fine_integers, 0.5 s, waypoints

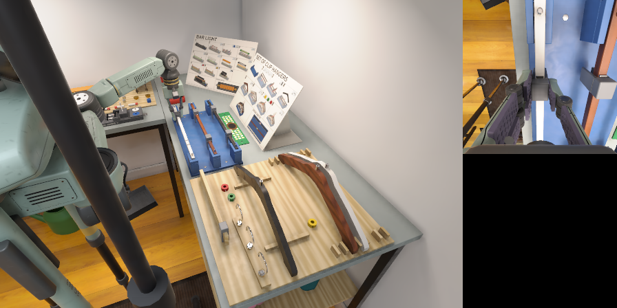R 511 525 87, 0 -1 -100, 100 -5 0, 21. Base. Camera 376 -520 681, 27 73 -63, 93 -37 -3
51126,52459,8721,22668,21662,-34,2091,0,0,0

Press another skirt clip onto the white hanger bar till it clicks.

51171,52404,8179,22718,21699,18,3746,-11,-41,-1
